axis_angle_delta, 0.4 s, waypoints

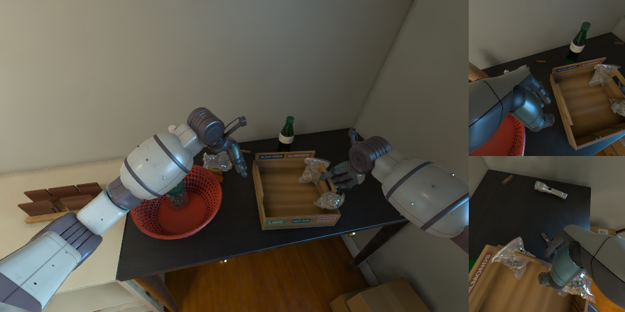R 754 -241 866, 17 57 -80, 23 -82 -53, 40, tips 21 28 153, 30 88 154, 6 89 154. L 662 98 952, -22 -51 -83, -88 -27 40, 27, tips 21 -34 153, 29 -81 155, 6 -81 155. Base. Head 12 44. Camera 140 17 1528, 70 15 -69, 21 -98 0

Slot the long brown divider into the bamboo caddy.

right position: -0.9 -4.1 4.8; rotation: -0.44 -0.87 0.22 4.1; gripper: 4.0; thumb: 0.0 0.0 0.0; index: 0.0 0.0 0.0; middle: 0.0 -0.1 0.0
left position: -2.7 14.7 -0.4; rotation: 0.47 0.83 -0.31 4.9; gripper: 2.6; thumb: 0.0 0.0 0.1; index: 0.0 0.0 0.0; middle: 0.0 0.0 0.0
base: 0.0 0.0 0.0
head: -0.1 0.0
